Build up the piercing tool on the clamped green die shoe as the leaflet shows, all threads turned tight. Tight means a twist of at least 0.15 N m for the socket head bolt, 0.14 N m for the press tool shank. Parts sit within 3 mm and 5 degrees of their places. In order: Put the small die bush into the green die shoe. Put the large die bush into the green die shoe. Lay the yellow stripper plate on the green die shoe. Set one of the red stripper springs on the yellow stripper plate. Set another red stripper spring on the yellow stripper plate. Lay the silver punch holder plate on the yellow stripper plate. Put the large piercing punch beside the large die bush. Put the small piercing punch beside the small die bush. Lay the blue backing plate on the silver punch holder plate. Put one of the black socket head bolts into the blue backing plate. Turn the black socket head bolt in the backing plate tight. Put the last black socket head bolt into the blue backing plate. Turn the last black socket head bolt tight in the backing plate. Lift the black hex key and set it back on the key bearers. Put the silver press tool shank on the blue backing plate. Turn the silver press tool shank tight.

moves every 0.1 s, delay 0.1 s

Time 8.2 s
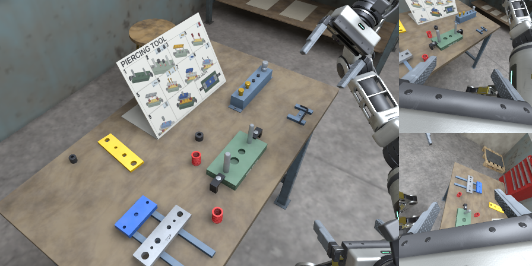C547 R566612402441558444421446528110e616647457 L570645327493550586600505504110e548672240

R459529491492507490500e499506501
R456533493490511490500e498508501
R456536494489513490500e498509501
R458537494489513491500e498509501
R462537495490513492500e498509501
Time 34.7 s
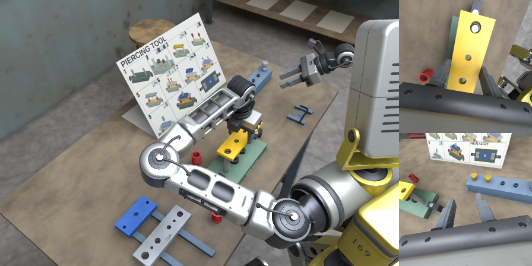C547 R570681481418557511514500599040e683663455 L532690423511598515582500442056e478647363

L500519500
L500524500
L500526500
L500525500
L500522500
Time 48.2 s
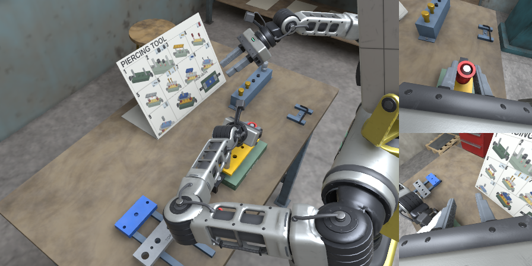C547 R518649454422557474469500595040e631631480 L544697441549554569582500442031e493656335

L500511499
L500504499
hold
hold
L500501500500500500512
hold
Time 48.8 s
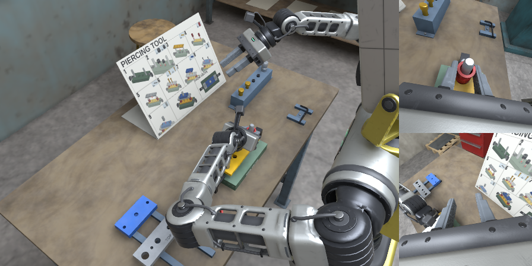C547 R518649454422557474469500595040e631631480 L544701440549554569582500442031e495659335

hold
hold
L500492500
L500479500e494485501
R499505491500499500500 L493472492
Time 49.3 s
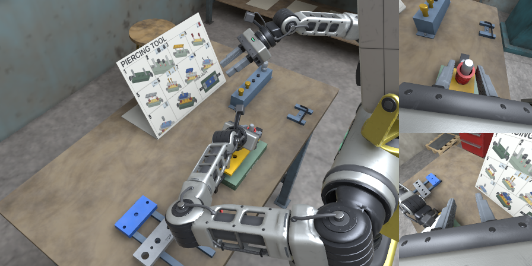C547 R518649454422557474469500595040e631631480 L544699440549554569582500442043e494659335

R497514475500498499500 L483473478499500500500
R495522460500497498503 L474477466499500500505
R495526452501495498500 L470482460499500501500
R495527451501494498500 L468488457499501501506
R495527451501494498500 L466492457498501501500
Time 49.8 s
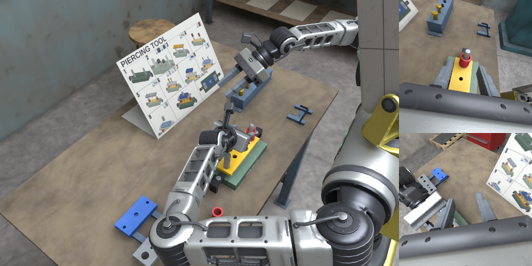C547 R516657440424559471464500593043e625633481 L535688428548555569582500443048e488651321

R495528450501494498505 L465496456498500501505
R495529450501493498500e465511497 L465499456498500501500
R495528451501493498500 L465503456498501501506
R496528451501493498500 L465506457498501501500
R496529451501493498505 L465508457498500501506
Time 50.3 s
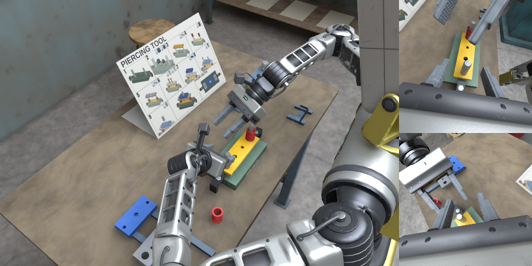C547 R514672413431562463453500588048e608639480 L516686404547558567582500442065e489648296

R496528451501493498500 L465509457498500501500
R495528452501493498500e460520480 L465511458498500501505
R495529452502494498500 L465513458498500501500
R495530452502494498500 L465514458498500501503e510493478
R496530453501494498500 L465516459498500501500e508493483
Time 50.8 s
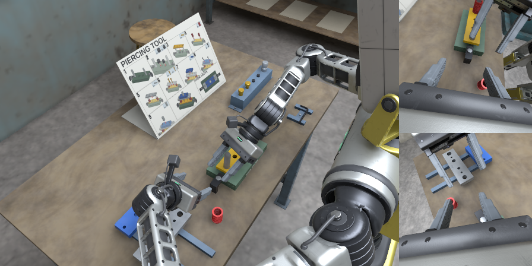C547 R511689384439566456441500581053e587651470 L496692379545561565582500443079e496647278

R496529458501495498500 L465517460
R497526467501497499500 L467520460499501501500
R498519479500498500500 L470520464
R500508491 L477520472498500501500
L485516483
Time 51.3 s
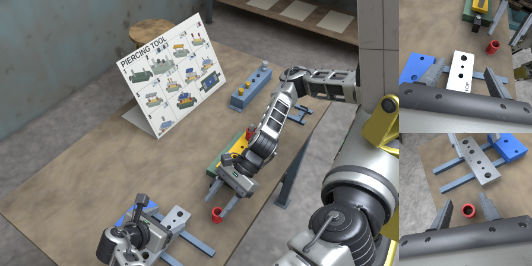C547 R510702367443568453436500577053e575662457 L479701358545563563582500442079e500646271

R500500500 L494508493
hold
R500500500 L500500500
hold
R500505500
R500515500
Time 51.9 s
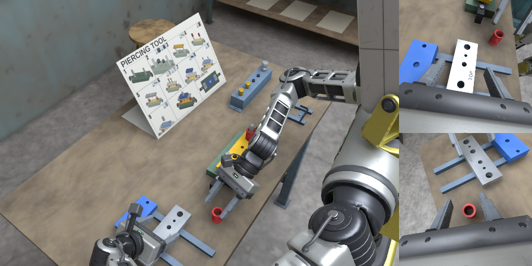C547 R510702367443567453436500577053e575663457 L476704355544564563582500442079e500647272

R500523500501500499497e503508497
R501526500e503509496
R500521501500500500496
R500513500
R500506501
